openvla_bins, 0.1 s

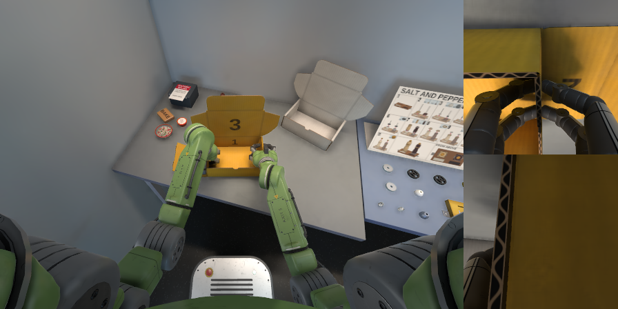R 125 -21 841, 0 -37 93, -100 1 0, 13, tips 18 -15 144, 18 14 144, -18 8 144, -18 -14 144. L -100 18 847, 0 27 96, -100 -3 1, 0, tips 18 6 142, 18 -8 142, -18 -7 140, -18 7 140. Base. Head 0 57. Camera 737, 0 -55 -83

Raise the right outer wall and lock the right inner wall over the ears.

128 128 128 128 128 128 0 128 128 128 128 128 128 128 128 128 128 127 128 128 128 128 128 128 128 0 128 128 128 128 128 128 128 128 128 128 128 128 128 128 128 128 128
